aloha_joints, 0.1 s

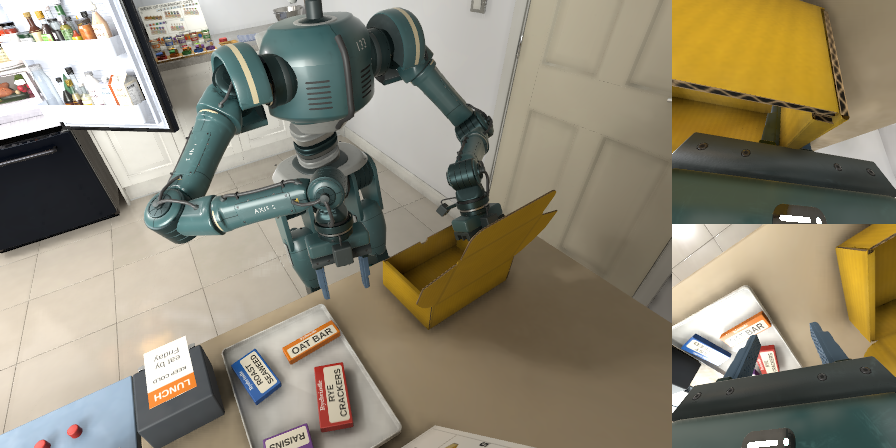R joints 49 47 -55 115 56 -97 71, 445 -218 967, 20 -3 -98, 28 96 3, 70. L joints 36 29 -56 102 20 -82 54, 512 128 886, 51 1 -86, 1 100 1, 10. Torso joints 474. Base. Camera 866 -446 1513, -69 36 -63, 52 85 -8
[0.633, 0.503, -0.977, 1.783, 0.357, -1.423, 0.949, 0.09, 0.861, 0.827, -0.968, 2.000, 0.978, -1.701, 1.242, 0.64, 0.474, 0.000, 0.000, 0.000]

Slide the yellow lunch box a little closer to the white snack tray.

[0.639, 0.483, -0.984, 1.745, 0.356, -1.414, 0.943, 0.27, 0.890, 0.842, -0.930, 1.788, 1.065, -1.674, 1.087, 0.64, 0.474, 0.000, 0.000, 0.000]
